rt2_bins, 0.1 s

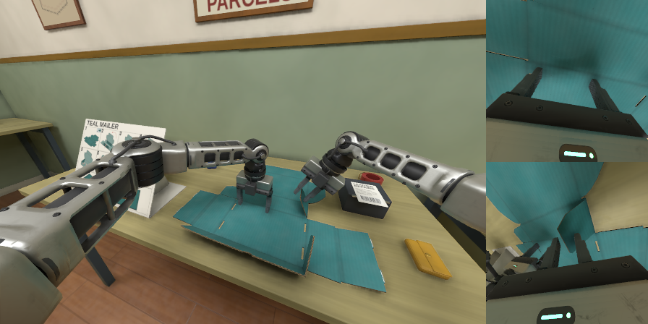R 591 2 74, 2 45 -89, -21 -87 -45, 28. L 549 155 15, 1 0 -100, -4 -100 0, 91. Base. Camera 122 32 411, 83 32 -45, 36 -93 0

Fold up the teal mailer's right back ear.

0 128 132 120 129 128 128 231 128 128 128 128 128 128 44 128 128 128
